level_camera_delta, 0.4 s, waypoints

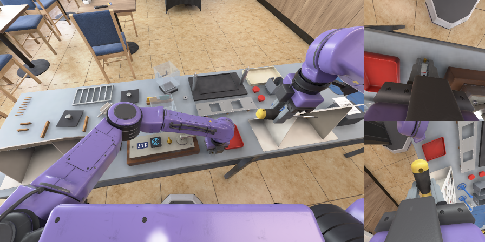R 300 366 259, 0 100 0, 0 0 100, 32. L 151 667 257, 0 100 0, -99 0 -16, 19. Base. Head 0 57. Camera 684, 0 84 54, 100 0 0

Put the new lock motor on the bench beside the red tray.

R500500500500500500490 L500501499500500500516 B500500500 E500500
